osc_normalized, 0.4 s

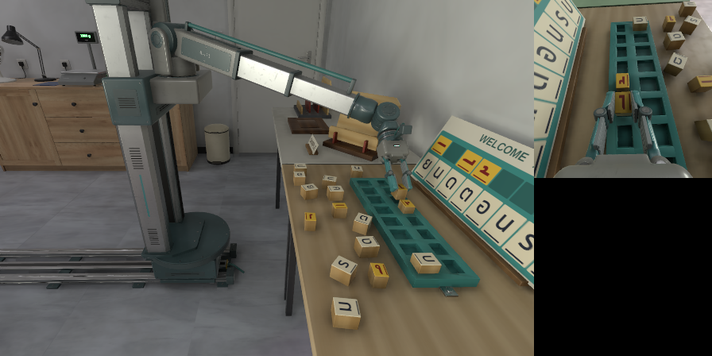R 759 -556 66, -1 -79 -61, -100 2 0, 25. Base. Camera 372 -1203 421, 3 89 -46, 100 -3 1

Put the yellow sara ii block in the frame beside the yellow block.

[-0.001, -0.004, -0.007, 0.000, 0.000, 0.000, 0.99, 0.000, 0.000, 0.000]
